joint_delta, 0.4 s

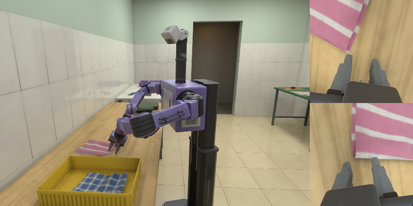R joints 80 78 71 137 -124 -55 12, 424 -204 61, 48 25 -84, 87 -25 43, 36. L joints 85 29 72 111 -107 -60 2, 459 -24 53, 32 -35 -88, -88 25 -42, 32. Torso joints 738. Base. Camera 443 1107 616, -20 -95 -24, -98 21 -1

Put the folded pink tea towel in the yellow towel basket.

R470538462518328594363500 L476531490522372572396500 B500500500
